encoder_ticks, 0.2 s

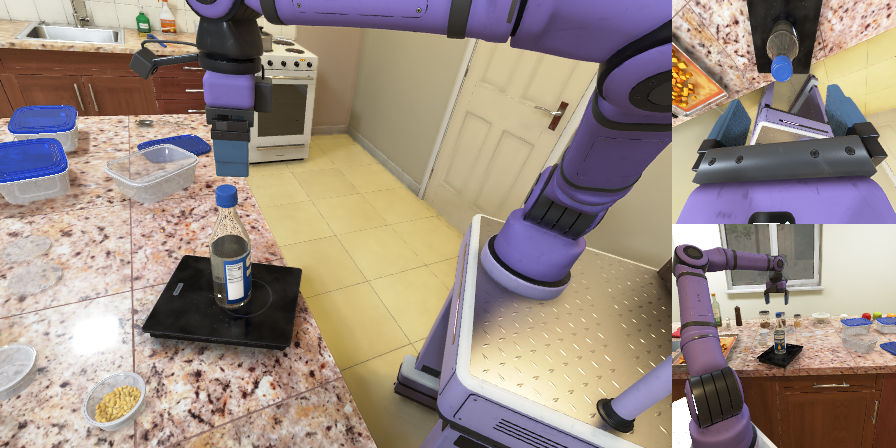R joints -78 47 -76 85 46 83 149, 756 306 333, 0 0 -100, 53 -85 0, 94. Camera 495 662 543, 22 -77 -59, -92 -37 14
1159,2587,1185,3015,2573,2994,3748,94

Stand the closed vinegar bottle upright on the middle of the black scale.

1152,2586,1170,3017,2573,3005,3744,94
